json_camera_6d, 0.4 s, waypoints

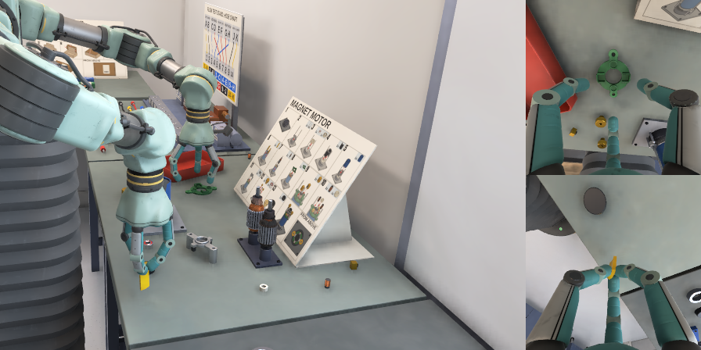R -208 157 955, -8 93 36, 80 28 -53, 5, tips 0 -11 146, 9 5 146, -9 6 146. L -180 -2 1444, -8 93 35, 86 24 -44, 78, tips 0 47 146, 41 -23 147, -41 -24 146. Base. Camera 1378, 8 -93 -36
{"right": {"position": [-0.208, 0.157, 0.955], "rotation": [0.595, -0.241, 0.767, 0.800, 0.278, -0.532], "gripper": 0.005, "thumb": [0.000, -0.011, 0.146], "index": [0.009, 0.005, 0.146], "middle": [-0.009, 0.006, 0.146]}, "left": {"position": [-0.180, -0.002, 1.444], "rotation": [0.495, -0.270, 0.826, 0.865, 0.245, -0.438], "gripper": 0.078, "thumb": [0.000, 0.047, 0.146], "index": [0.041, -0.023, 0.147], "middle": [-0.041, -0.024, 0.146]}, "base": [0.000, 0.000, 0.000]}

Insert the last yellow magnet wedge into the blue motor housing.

{"right": {"position": [-0.179, 0.009, 1.028], "rotation": [0.771, -0.171, 0.614, 0.630, 0.347, -0.694], "gripper": 0.000, "thumb": [0.000, -0.008, 0.145], "index": [0.007, 0.003, 0.145], "middle": [-0.008, 0.004, 0.145]}, "left": {"position": [-0.180, -0.002, 1.445], "rotation": [0.495, -0.270, 0.826, 0.865, 0.245, -0.438], "gripper": 0.078, "thumb": [0.000, 0.047, 0.146], "index": [0.041, -0.024, 0.146], "middle": [-0.041, -0.024, 0.146]}, "base": [0.000, 0.000, 0.000]}
